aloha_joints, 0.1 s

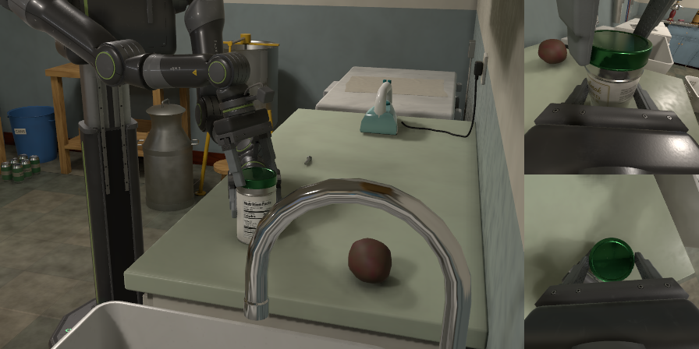R joints 66 -17 35 -3 -77 8, 704 83 137, 32 12 -94, 35 -94 0, 84. L joints 22 -4 67 -127 21 -58, 706 84 60, 88 -41 -24, -42 -91 0, 76. Torso joints 817. Camera 1731 -451 549, -83 44 -34, 47 88 0
[0.386, -0.068, 1.168, -2.224, 0.373, -1.011, 0.69, 1.148, -0.299, 0.606, -0.045, -1.337, 0.146, 0.76, 0.817]

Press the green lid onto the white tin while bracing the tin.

[0.387, -0.068, 1.168, -2.225, 0.374, -1.009, 0.57, 1.142, -0.300, 0.602, -0.048, -1.328, 0.146, 0.64, 0.817]
